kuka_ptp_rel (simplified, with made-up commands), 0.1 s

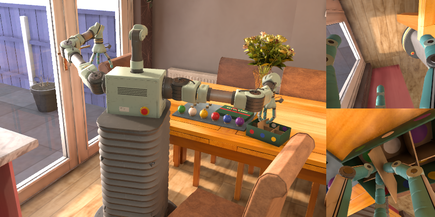R joints 102 103 -95 87 -133 119 -58, 246 -681 860, -1 2 -100, -100 -3 1, 10, tips 0 -13 146, 12 7 144, -12 6 146. L joints 119 51 -101 76 -124 133 -114, 521 391 1043, 0 0 -100, 0 -100 0, 142, tips 0 82 147, 71 -41 147, -71 -41 147. Torso joints 258. Base. Camera -1516 -424 1619, 91 17 -38, 19 -98 1

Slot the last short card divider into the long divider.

R: PTP_REL {A1 -0.07, A2 0.28, A3 0.19, A4 0.45, A5 -0.10, A6 0.20, A7 0.05}
R: GRIP(9.0)
R: SET_index({index_x -1.5, index_y -0.7, index_z 0.0})
